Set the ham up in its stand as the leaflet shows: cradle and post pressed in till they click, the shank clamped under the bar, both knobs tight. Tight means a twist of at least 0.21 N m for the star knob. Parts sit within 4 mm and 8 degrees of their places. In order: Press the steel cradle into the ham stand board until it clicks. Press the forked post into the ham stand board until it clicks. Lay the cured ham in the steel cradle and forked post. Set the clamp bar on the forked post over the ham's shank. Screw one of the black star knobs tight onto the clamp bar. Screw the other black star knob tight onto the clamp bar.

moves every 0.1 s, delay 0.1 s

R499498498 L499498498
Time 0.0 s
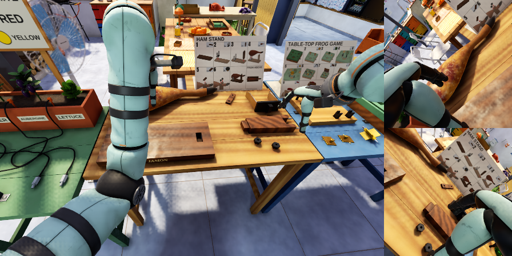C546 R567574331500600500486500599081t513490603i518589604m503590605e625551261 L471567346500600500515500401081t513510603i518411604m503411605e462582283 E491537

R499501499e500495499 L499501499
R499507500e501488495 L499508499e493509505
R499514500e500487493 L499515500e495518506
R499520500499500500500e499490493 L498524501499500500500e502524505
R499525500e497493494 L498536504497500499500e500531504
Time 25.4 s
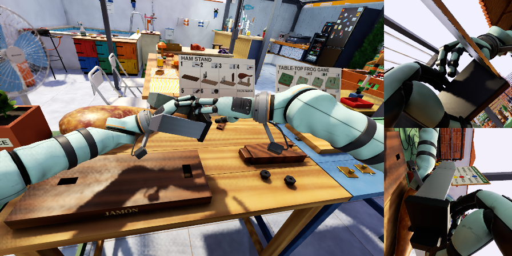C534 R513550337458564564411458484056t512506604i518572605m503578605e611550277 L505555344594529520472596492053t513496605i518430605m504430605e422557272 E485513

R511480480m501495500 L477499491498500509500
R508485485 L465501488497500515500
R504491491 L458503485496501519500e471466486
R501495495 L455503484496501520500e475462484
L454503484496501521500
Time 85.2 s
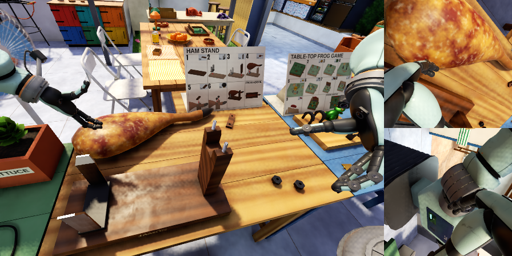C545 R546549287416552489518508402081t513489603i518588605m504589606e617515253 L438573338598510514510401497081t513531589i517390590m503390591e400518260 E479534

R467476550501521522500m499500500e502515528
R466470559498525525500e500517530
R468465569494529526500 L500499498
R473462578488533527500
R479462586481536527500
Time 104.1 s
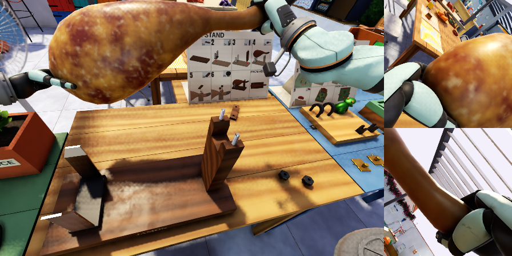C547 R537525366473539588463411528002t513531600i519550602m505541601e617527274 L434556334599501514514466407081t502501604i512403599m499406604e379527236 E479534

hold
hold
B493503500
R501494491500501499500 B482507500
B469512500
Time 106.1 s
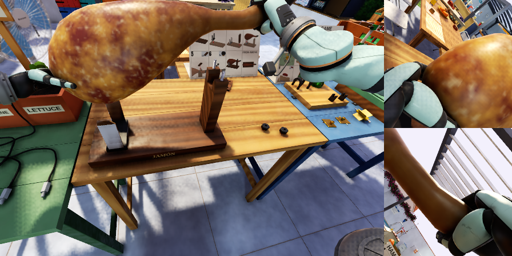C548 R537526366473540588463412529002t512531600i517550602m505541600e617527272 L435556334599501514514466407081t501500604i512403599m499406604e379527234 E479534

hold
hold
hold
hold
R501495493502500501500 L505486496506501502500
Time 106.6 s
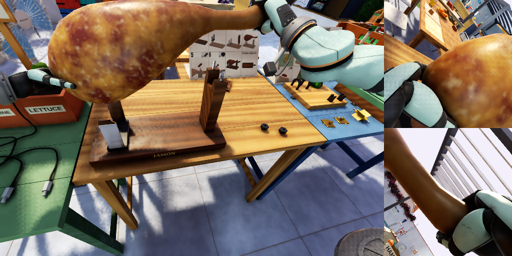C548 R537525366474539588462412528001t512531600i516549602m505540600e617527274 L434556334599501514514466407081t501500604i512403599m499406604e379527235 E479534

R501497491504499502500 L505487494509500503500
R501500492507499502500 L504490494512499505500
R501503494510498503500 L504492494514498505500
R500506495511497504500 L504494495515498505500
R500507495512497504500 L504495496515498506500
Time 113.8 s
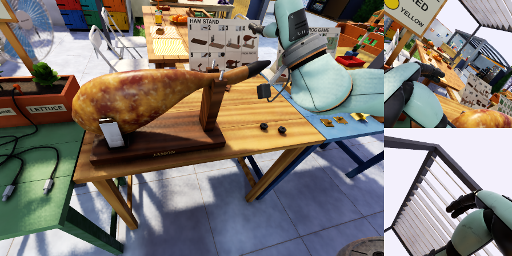C547 R527513342460501592473404489070t512498604i518581605m503580605e615518269 L386549308596506529528506404081t512518599i518403600m504402601e368536204 E479534

hold
hold
hold
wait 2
R503499499 L501498499
hold
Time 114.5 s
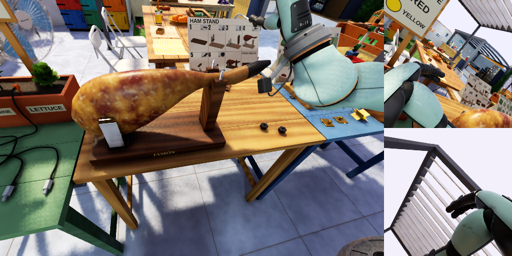C547 R527511342459500591473404489070t512498604i518581605m503580605e615518269 L385549306596506528528506404081t512518599i518403600m504402601e368535202 E479534

hold
L501498499
B500496502
B500489505
B500481509
B500473512
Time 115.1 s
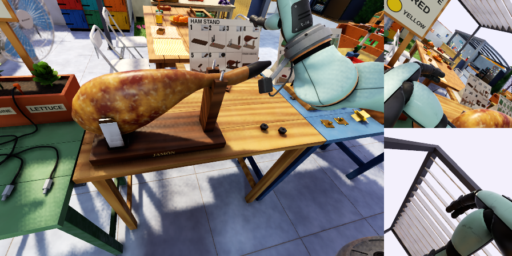C547 R527511342460500591473405488070t512498604i518581605m503580605e616517269 L385549306596506528528506404081t512518599i518403600m504402601e369535203 E479534

R506500500 B500464516
B501457520
B501451522
B501446525
L502498500 B502441527
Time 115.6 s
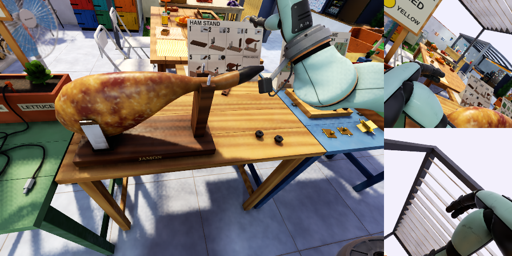C547 R527511342460500591473404488070t512498604i518581605m503580605e615518269 L385549307596506528528506404081t512518599i518403600m504402601e368535203 E479534

B502437529
B502434530
B502432531
B502431531
B502431531
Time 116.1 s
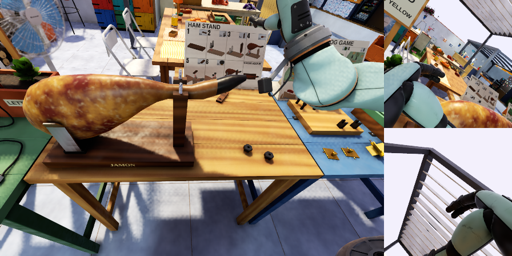C547 R527511342460500591473404488070t512498604i518581605m503580605e615518269 L385549307596506528528506404081t512518599i518403600m504402601e368535202 E479534

B502432531
B502435530
B502438528
B501443526
B501448524
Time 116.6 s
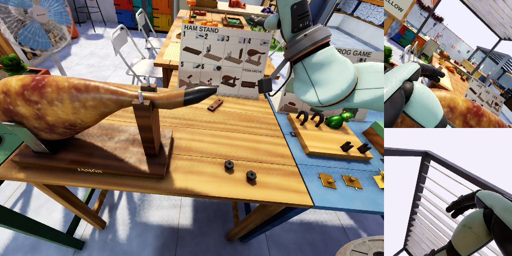C547 R527511342460500591473404489070t512498604i518581605m503580605e614518269 L385548307596506528528506404081t512518599i518403600m504402601e367535202 E479534

B501454521
B501461518
B501468515
B500475511
B500484507
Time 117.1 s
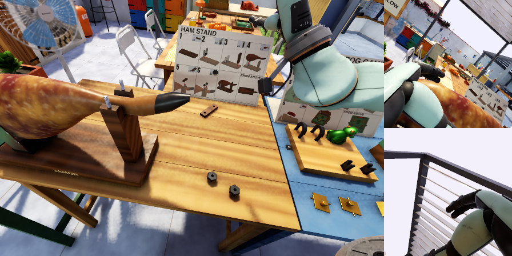C547 R527511342460500591473404489070t512498604i518581605m503580605e614518268 L385548306596506528528506404081t512518599i518403600m504402601e367535202 E479534

B500492504
hold
hold
hold
hold
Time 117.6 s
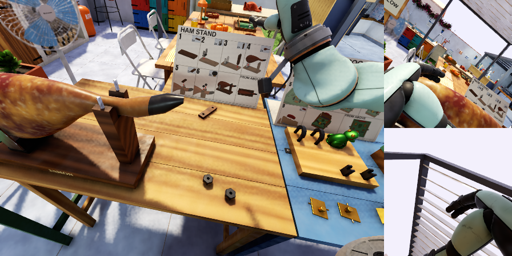C547 R527511342459500591473404488070t512498604i518581605m503580605e615518269 L385549306596506528528506404081t512518599i518403600m504402601e368535202 E479534

hold
R502507503497500498500t500505500i500495500m500496500
R501517507492500495500t500511500i500490500m500490500
R500529514486501492500t500512500i500488500m500488500
R500539519482501489500t501513500i500492500m500496500
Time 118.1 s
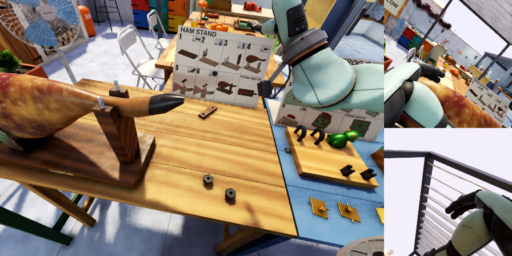C547 R527515344460507591470405494061t513503604i518576605m503576605e614517269 L385548306596506528528506404081t512518599i518403600m504402601e368535202 E479534

R500539519483500489500t500501500i500498500m500499500e501511510
R501534517485501490500t500504500i500496500m500498500e506527515
R502533517485502491500t501519497i500486499m500491499e510547520
R501538519482501490500t500501500i500499500m500499500
R499546522479500488500t500495500m500499500
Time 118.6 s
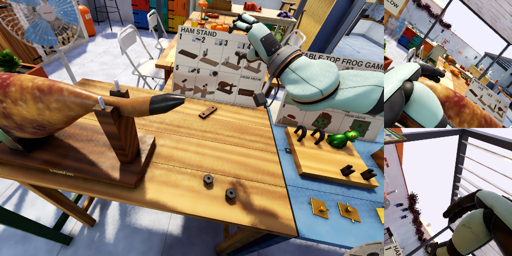C547 R527537355467541585453415523038t513515604i518564605m503568605e617530276 L385548306596506528528506404081t512518599i518403600m504402601e368535202 E479534

R497549524478500486500m500502500
R497550525478500486500
R498550525478501486500t500498500
R499551525478501485500
R498551526477501485500
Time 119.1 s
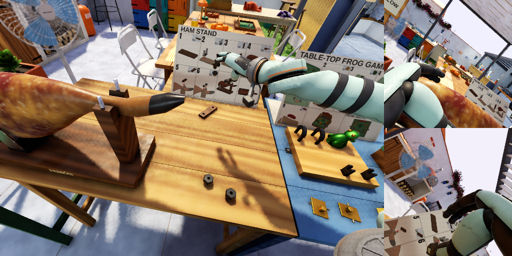C547 R526566368481578560436444553044t513511604i518567605m503567605e611543289 L385548306596506528528506404081t512518599i518403600m504402601e368535202 E479534

R498551527478501486500
R499550526479501486500
R499547524480502486500
R499536518484502489500
R500524512490501493500
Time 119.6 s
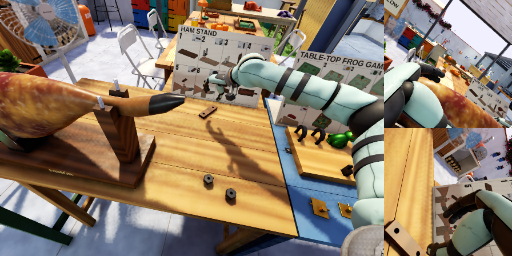C547 R525595381505597522428488568044t513511604i518567605m503567605e594551306 L385548306596506528528506404081t512518599i518403600m504402601e368535201 E479534

R502511505495501496500
R503502501
R502499499
hold
R501500499
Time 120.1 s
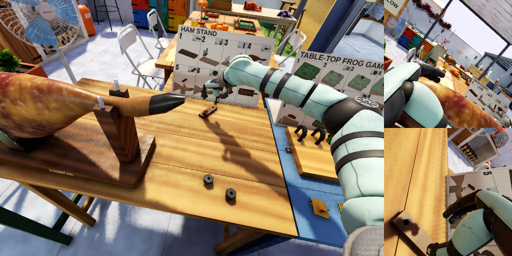C547 R525602385511599512428500569044t513511604i518567605m503567605e587554310 L385548306596506528528506404081t512518599i518403600m504402601e368535201 E479534

R501505499
R501512499
R501518499
R502522499
R501521499
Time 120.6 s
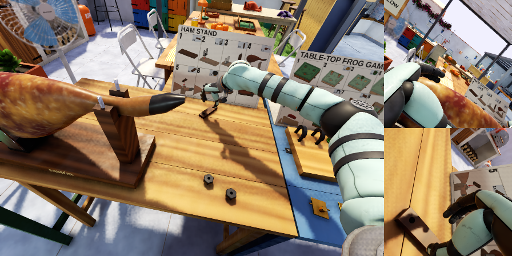C547 R525608384511599512428500569044t513511604i518567605m503567605e587557310 L385548306596506528528506404081t512518599i518403600m504402601e368535201 E479534

R501516499
R501512499
R500508499
R500504499
hold
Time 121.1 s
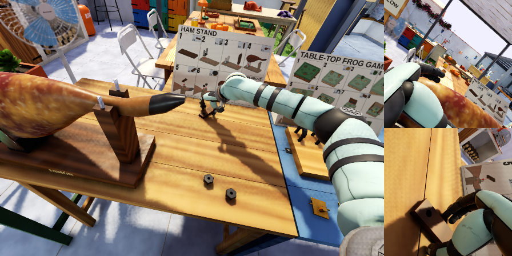C547 R525617385511599512428500569044t513511604i518567605m503567605e586561310 L385548306596506528528506404081t512518599i518403600m504402601e368535201 E479534

hold
hold
Rt500505500i500495500m500495500
hold
Rt500505500
Rt500504500i500495500m500496500
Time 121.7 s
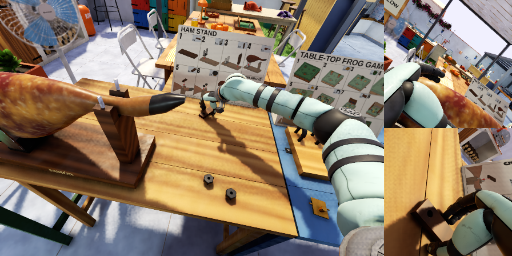C547 R525617385511599512428499569038t513514604i517566605m503564605e586561310 L385548306596506528528506404081t512518599i518403600m504402601e368535202 E479534

Rt500504500i500495500m500496500
Rt500504500m500496500
Rt500504500i500495500m500496500
Rt500504500i500495500m500496500
Rt500501500i500495500m500496500
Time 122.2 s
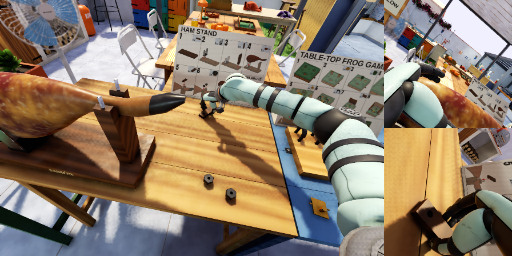C547 R525617385511599512428499569028t513519604i517562605m503559605e586561310 L385548306596506528528506404081t512518599i518403600m504402601e368535202 E479534

Rt500499500i500494500m500501500
Ri501494500
Ri501494500
Rt500501500i500497499
Rt500509498i500494498m500497499
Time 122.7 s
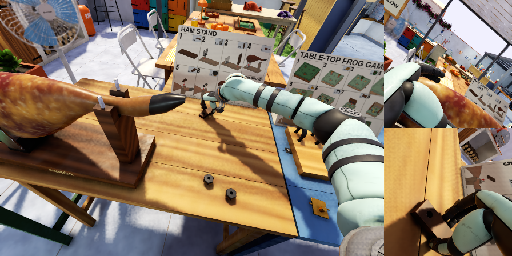C547 R525617385511599513428499569027t513518605i518557606m503559605e586561310 L385548306596506528528506404081t512518599i518403600m504402601e368535202 E479534

Rt501517496i499490497m500494499
Rt502522494i499486496m500493498
Rt502520494
Ri500485495m500493498
hold
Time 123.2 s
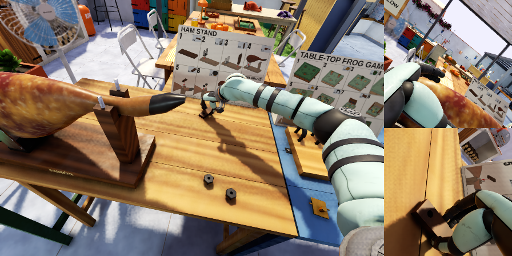C547 R525617385511599512428499569023t513521604i517556606m503557605e586561310 L385548306596506528528506404081t512518599i518403600m504402601e368535202 E479534

hold
hold
R501494499
R501486498e499491501
R499474497500499500500t502517495i499487496m501495498
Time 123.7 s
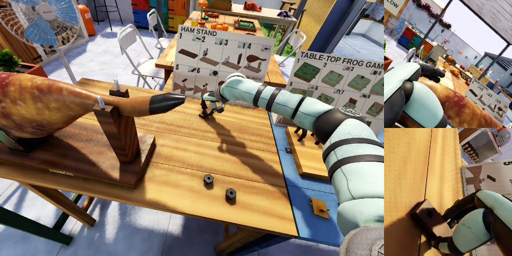C547 R525616385511599512428500569023t513521604i518556605m503557605e586561310 L385548306596506528528506404081t512518599i518403600m504402601e368535202 E479534

R495465494500498500500t502514496i499489497m501496498
R488461486500496500500
R480457479500494500500
R475455474500493500500t501516496i499488497m500495499
R472454471499493500500t501518495i499487496
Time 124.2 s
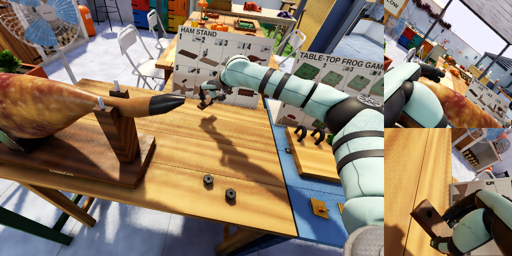C547 R520599379511599513424499565023t513521604i518556605m504557605e588552310 L385549306596506528528506404081t512518599i518403600m504402601e368535202 E479534

R471454470499492500500t502520494i499485495m500494498
R470454469500492500500
R470454469500492500500
R470454469499491501500
R471454470499491501500
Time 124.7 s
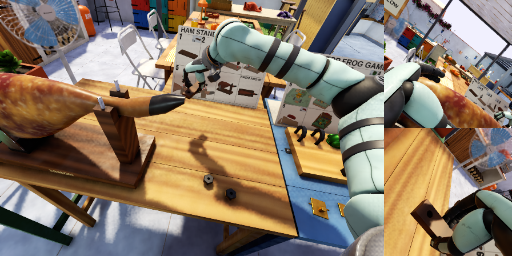C547 R503574364509598515415500553023t513521604i517555605m504556605e584541311 L385549306596506528528506404081t512518599i518403600m504402601e368535202 E479534

R471454470499492500500
R471455470500492500500t501517495i501488496m500495498
R471455470500492501500t501514496i501490497m500497499
R472454470500492501500
R471456469500492500500
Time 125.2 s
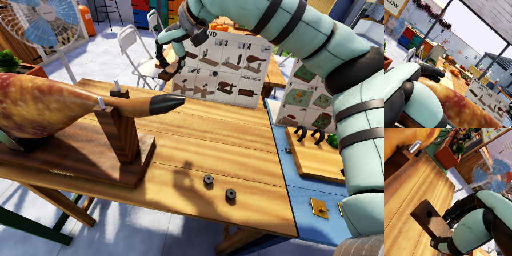C547 R486550347506599516408499539023t513520604i518555605m504556605e573530313 L385549306596506528528506404081t512518599i518403600m504402601e368535202 E479534

R469466468500492500500m500496499e470478498
R468478466500492501500
R465496464499492501500
R464510463499492500500
R471518469500494500500t502516496
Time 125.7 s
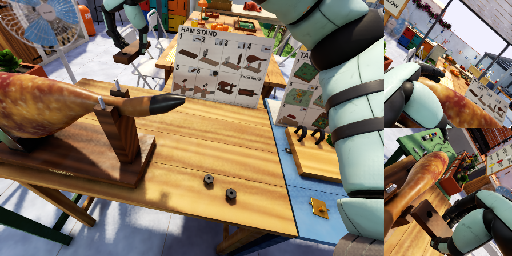C547 R468535329503599516403499525023t513520604i518555605m504557605e557519312 L385548306596506528528506404081t512518599i518403600m504402601e368535202 E479534

R479520477500496501500t502518495i499488496m500495498
R490516487500497501500t502520495i499487496m500494498
R498511495t502518495i499488496m500495498
Rt502514496i499490497
R502500500
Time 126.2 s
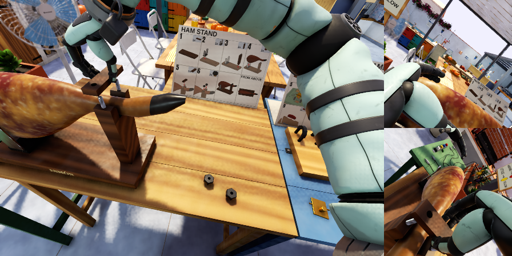C547 R457545319502599516402499517023t513521604i518555605m504556605e550522314 L385548306596506528528506404081t512518599i518403600m504402601e368535202 E479534

hold
Rm500496499
hold
R502499499
R502500499
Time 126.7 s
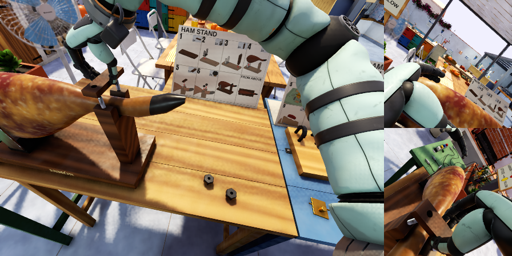C547 R457545319502599516402499517023t514520604i517556605m504556605e550523314 L385548306596506528528506404081t512518599i518403600m504402601e368535202 E479534

R502501501499499501500
R502502501499498501500
R502502500
hold
hold
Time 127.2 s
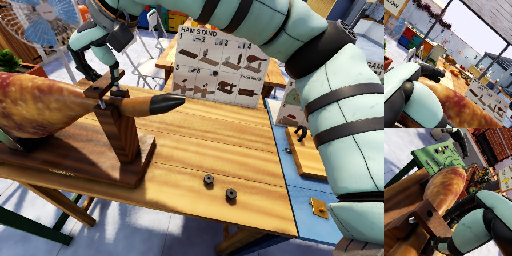C547 R458547320501599515401499516023t514520604i517556605m504556605e551524314 L385548306596506528528506404081t512518599i518403600m504402601e368535202 E479534

hold
R502499499501500501500
hold
R501499499501500500500
hold
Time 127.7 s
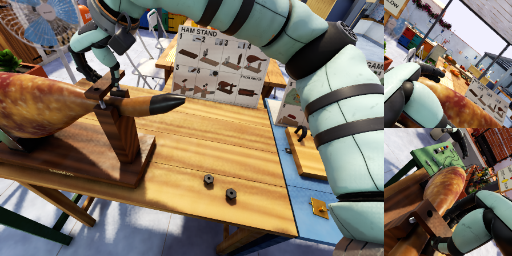C547 R458547320500599516401498516023t514520604i517556605m504556605e551525314 L385548306596506528528506404081t512518599i518403600m504402601e368535202 E479534

hold
Rt500515496
R502498499
hold
hold
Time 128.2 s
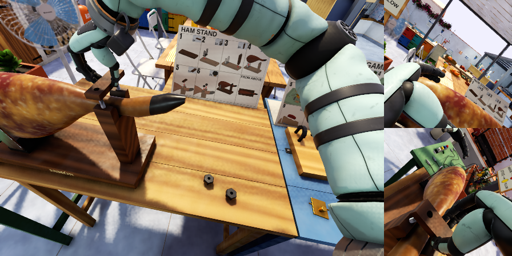C547 R458547320501599517401498516023t513520604i517556605m504556605e551524314 L385548306596506528528506404081t512518599i518403600m504402601e368535202 E479534

R502498500
hold
hold
hold
R502500499500501501500
R501502498501502502500
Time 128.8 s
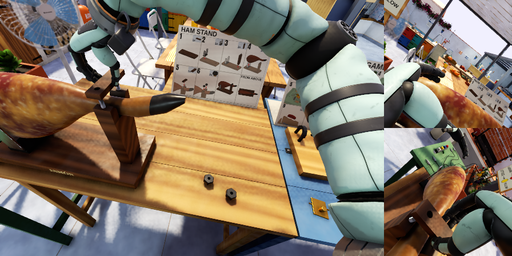C547 R458547320501599517401498516023t513520604i517556605m504556605e551524314 L385548306596506528528506404081t512518599i518403600m504402601e368535202 E479534

R501502499
R502501499
R502501499
R501502499
R501503500
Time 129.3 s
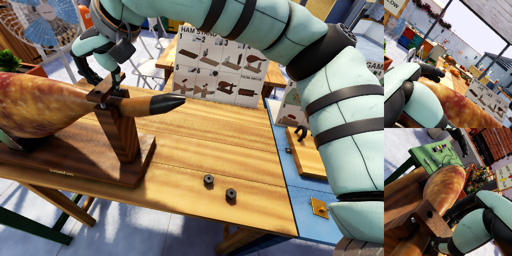C547 R458549320499598518402496517023t513520604i517556605m504556605e552525315 L385548306596506528528506404081t512518599i518403600m504402601e368535202 E479534

R502503499
R502501499
hold
hold
R501502499500500499500
R501506499
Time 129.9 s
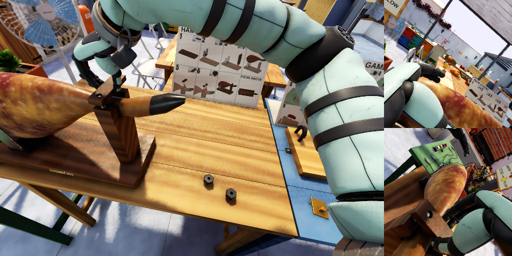C547 R458550320499598518402496517023t513520604i517556605m504556605e552526315 L385548306596506528528506404081t512518599i518403600m504402601e368535202 E479534

R501507499
R501506499t502514497m500495498
R502504499
R502502499
hold
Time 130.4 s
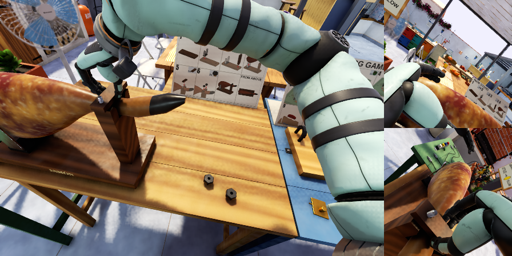C547 R458554319500598518402497517023t513520604i517555605m504556605e552528315 L385548306596506528528506404081t512518599i518403600m504402601e368535202 E479534

R501499499
hold
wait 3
R501499500
hold
hold
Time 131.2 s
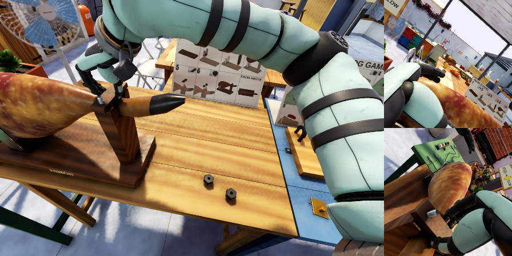C547 R457555320500598518402497517023t513520604i517555605m503556605e552528316 L385548306596506528528506404081t512518599i518403600m504402601e368535202 E479534

Rt501511498i500493499m500497499
Rt500504500i500498500m500499500
R501499499t500499500i500501500m500501500
Rt500499500m500501500
Rt500498500i500502500m500502500
Rt500498500i500503500m500503500
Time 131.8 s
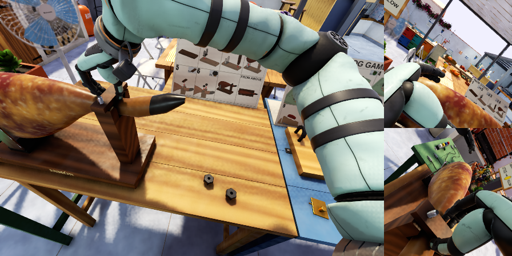C547 R457555320500598518402497517027t513518605i517557606m503557605e552528316 L385548306596506528528506404081t512518599i518403600m504402601e368535202 E479534

Rt500495500i500507500m500506500
Rt500492499i500509499m500508500
Rt500494500i500507500
Rt500498500
hold
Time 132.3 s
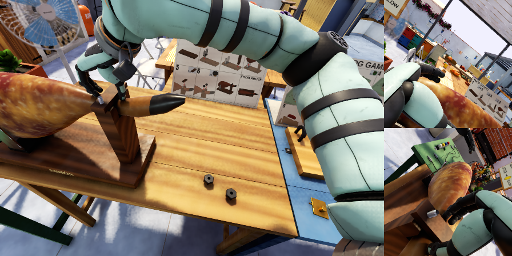C547 R457555320500598518402497517042t513511604i517566605m503566605e552528316 L385548306596506528528506404081t512518599i518403600m504402601e368535202 E479534

R502496499
R502492499
R501483500
R501474500
R502473499
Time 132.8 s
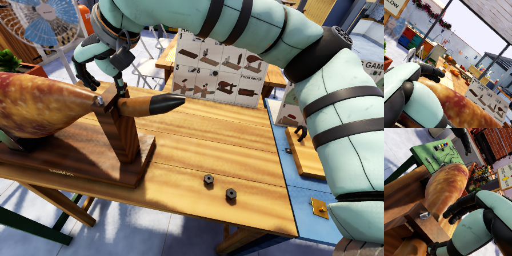C547 R457550320500598518402497518042t513512605i517567606m503566605e551526315 L385548306596506528528506404081t512518599i518403600m504402601e368535202 E479534

R502478498
R501487499
hold
R502498500
hold
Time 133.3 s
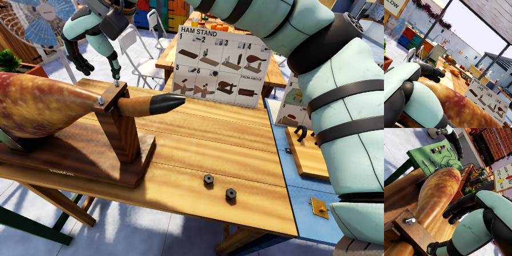C547 R457542320500598518402497517042t513512605i517567606m503566605e550522313 L385548306596506528528506404081t512518599i518403600m504402601e368535202 E479534

hold
hold
R501496498501501500500 L502496499
R502491498e499493497 L502491498e500497501
R502485498e500487495 L502484498e500492501
R502479497e500482493 L502478497501500501500e501487502
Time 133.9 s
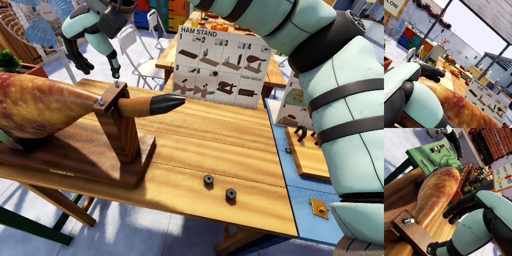C547 R457542320501598518402497518042t513512605i517567606m503566605e550521313 L385548306596506528528506404081t512518599i518403600m504402601e368535201 E479534

R502475497e499480493 L502475497e502485502
R502477499e498483494 L502476499e501487503
R501476500e499481493 L501475500e501485503
R501478500e500480493 L502478500e502482503
R502478499e499481494 L502477499e502481503
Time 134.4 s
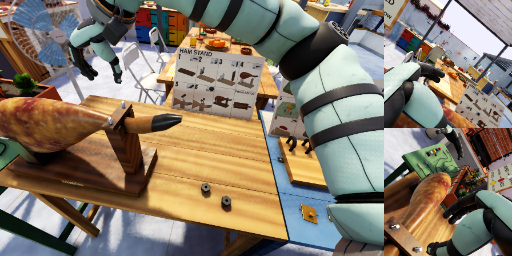C544 R455542326500598518402497518042t513512605i517567606m503566605e547523316 L383548313596506528528507404081t512518599i518403600m504402601e367540207 E479534

R502477499501500501500e499481494 L502477499e503482504
R502480500e499482495 L501480500e502484503
R501480500e497481495 L502479500e502483503
R501479500e497480495 L501478500e502481503
R502478500500500500500e497481495 L501478500e502481503
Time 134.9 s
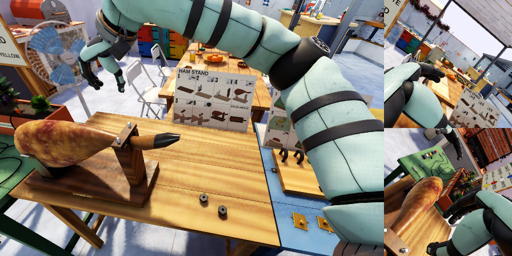C541 R452545333500598519402497518042t513512605i517567606m503566605e545526320 L380551319596506529528507404081t512518599i518403600m504402601e365544215 E479534

R502478500e497481495 L502478500e503482504
R501478500e497481495 L502478500e503481504
R501478500e497481495 L502478500e503480504
R501481500500500500500e497484496 L501480500e503483504
R502484500e497486497 L501484500e502486504
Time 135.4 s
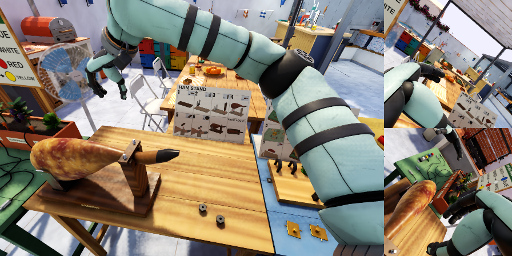C538 R449547339500598519402497517042t513512605i517567606m503566605e542528323 L377553325596506529528507404081t512518599i518403600m504402601e365546221 E479534

R501487500499500500500e498488498 L501487500e502487504
R501493500e498493499 L502492500499500500500e502491504
Re498498500
hold
L501498500
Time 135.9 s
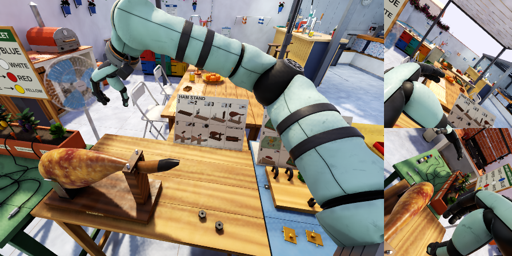C537 R448551343500598518402497517042t513512605i517567606m503566605e540531325 L376557329596506529528506404081t512518599i518403600m504402601e365549225 E479534

hold
R502497499
R506500498
R514505496
R526512493499500500500
